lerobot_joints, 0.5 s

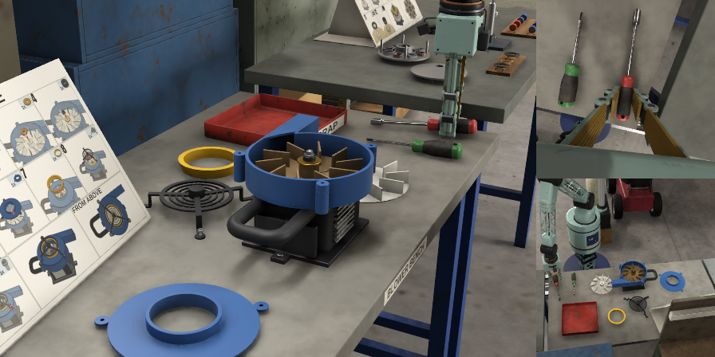R joints 55 39 126 0 15 -33, 382 -501 26, 0 0 -100, -37 -93 0, 30. Torso joints 104. Base. Camera 817 1106 603, -3 -92 -40, -100 3 0
{"j1.pos": 55.0, "j2.pos": 39.2, "j3.pos": 125.6, "j4.pos": 0.5, "j5.pos": 15.2, "j6.pos": -33.4, "grip.pos": 17, "t1.pos": 103.7, "forward.pos": 0.0, "left.pos": 0.0, "turn_left.pos": 0.0}

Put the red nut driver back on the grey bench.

{"j1.pos": 54.9, "j2.pos": 39.2, "j3.pos": 125.5, "j4.pos": 0.4, "j5.pos": 15.3, "j6.pos": -33.3, "grip.pos": 24, "t1.pos": 103.7, "forward.pos": 0.0, "left.pos": 0.1, "turn_left.pos": 0.0}
